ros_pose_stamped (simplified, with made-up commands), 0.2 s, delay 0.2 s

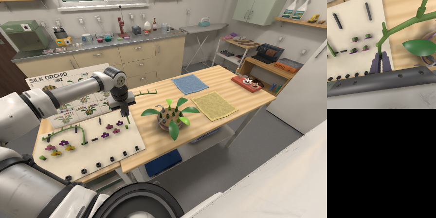R 707 -49 141, 9 1 -100, 0 -100 -1, 7. Base. Camera 242 -36 607, 62 -31 -72, -45 -89 0
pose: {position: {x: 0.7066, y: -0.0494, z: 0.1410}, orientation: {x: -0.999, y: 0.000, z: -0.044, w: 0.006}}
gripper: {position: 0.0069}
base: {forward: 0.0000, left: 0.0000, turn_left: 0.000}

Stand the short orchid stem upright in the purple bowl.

pose: {position: {x: 0.6797, y: -0.1648, z: 0.1791}, orientation: {x: -0.958, y: 0.002, z: -0.287, w: 0.004}}
gripper: {position: 0.0000}
base: {forward: -0.0001, left: 0.0002, turn_left: 0.000}
